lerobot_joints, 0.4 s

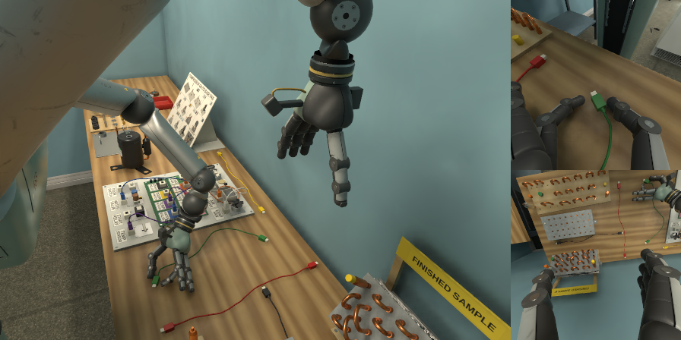R joints 141 20 -127 94 -72 46 65, 540 -147 522, 0 0 -100, 0 100 0, 126, tips 0 -75 145, 23 74 147, 0 74 147, -23 74 147. L joints 57 39 -107 78 -61 32 68, 291 167 21, -60 -48 -63, -58 81 -7, 32, tips 0 26 145, 23 -102 129, 0 -24 147, -23 -103 129. Torso joints 927. Base. Camera 262 -539 807, 34 78 -53, 92 -38 5
{"right_j1.pos": 140.9, "right_j2.pos": 20.1, "right_j3.pos": -127.2, "right_j4.pos": 93.9, "right_j5.pos": -71.8, "right_j6.pos": 45.6, "right_j7.pos": 65.4, "right_grip.pos": 100, "right_thumb_x.pos": 0.0, "right_thumb_y.pos": -75.3, "right_thumb_z.pos": 145.1, "right_index_x.pos": 23.0, "right_index_y.pos": 73.6, "right_index_z.pos": 146.7, "right_middle_x.pos": 0.0, "right_middle_y.pos": 73.6, "right_middle_z.pos": 146.7, "right_ring_x.pos": -23.0, "right_ring_y.pos": 73.6, "right_ring_z.pos": 146.7, "left_j1.pos": 56.7, "left_j2.pos": 38.6, "left_j3.pos": -107.2, "left_j4.pos": 77.5, "left_j5.pos": -60.5, "left_j6.pos": 31.6, "left_j7.pos": 67.7, "left_grip.pos": 26, "left_thumb_x.pos": 0.0, "left_thumb_y.pos": 25.8, "left_thumb_z.pos": 145.3, "left_index_x.pos": 23.0, "left_index_y.pos": -102.3, "left_index_z.pos": 129.3, "left_middle_x.pos": 0.0, "left_middle_y.pos": -24.3, "left_middle_z.pos": 146.9, "left_ring_x.pos": -23.0, "left_ring_y.pos": -102.7, "left_ring_z.pos": 129.2, "t1.pos": 927.1, "forward.pos": 0.0, "left.pos": 0.0, "turn_left.pos": 0.0}

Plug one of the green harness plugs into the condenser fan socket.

{"right_j1.pos": 140.9, "right_j2.pos": 20.1, "right_j3.pos": -127.2, "right_j4.pos": 93.9, "right_j5.pos": -71.7, "right_j6.pos": 45.6, "right_j7.pos": 65.4, "right_grip.pos": 100, "right_thumb_x.pos": 0.0, "right_thumb_y.pos": -75.3, "right_thumb_z.pos": 145.1, "right_index_x.pos": 23.0, "right_index_y.pos": 73.6, "right_index_z.pos": 146.8, "right_middle_x.pos": 0.0, "right_middle_y.pos": 73.6, "right_middle_z.pos": 146.8, "right_ring_x.pos": -23.0, "right_ring_y.pos": 73.6, "right_ring_z.pos": 146.8, "left_j1.pos": 56.9, "left_j2.pos": 38.5, "left_j3.pos": -107.3, "left_j4.pos": 77.2, "left_j5.pos": -60.7, "left_j6.pos": 31.9, "left_j7.pos": 67.5, "left_grip.pos": 26, "left_thumb_x.pos": 0.0, "left_thumb_y.pos": 26.3, "left_thumb_z.pos": 144.6, "left_index_x.pos": 23.0, "left_index_y.pos": -101.9, "left_index_z.pos": 130.0, "left_middle_x.pos": 0.0, "left_middle_y.pos": -24.3, "left_middle_z.pos": 147.0, "left_ring_x.pos": -23.0, "left_ring_y.pos": -103.2, "left_ring_z.pos": 128.7, "t1.pos": 927.1, "forward.pos": -0.1, "left.pos": 0.0, "turn_left.pos": 0.0}
